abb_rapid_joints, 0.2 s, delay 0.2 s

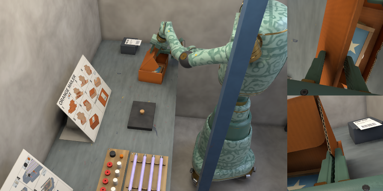R joints 1 0 -7 91 -17 -4 18, 551 -180 909, 99 10 -9, 10 -99 -1, 2. L joints 62 -6 -59 64 64 -105 3, 567 -53 970, 35 -7 -94, -94 -9 -34, 34. Torso joints 398. Base. Camera 162 1422 1968, 23 -71 -67, -95 -31 1
T_ROB_R: MoveAbsJ [1.3,-0.3,-7.0,91.5,-16.6,-4.5,18.5], vmax, fine, tool0;
T_ROB_R: g_MoveTo 2.5;
T_ROB_L: MoveAbsJ [62.5,-5.7,-59.4,63.9,64.2,-104.7,2.7], vmax, fine, tool0;
T_ROB_L: g_MoveTo 34.4;
Set_torso [397.8];
Set_base [0.0,0.0,0.0];

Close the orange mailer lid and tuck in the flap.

T_ROB_R: MoveAbsJ [0.8,0.4,-7.3,91.9,-16.1,-3.6,18.8], vmax, fine, tool0;
T_ROB_R: g_MoveTo 12.5;
T_ROB_L: MoveAbsJ [62.5,-5.7,-59.4,63.4,64.1,-104.3,2.4], vmax, fine, tool0;
T_ROB_L: g_MoveTo 33.6;
Set_base [-0.2,-0.1,0.0];
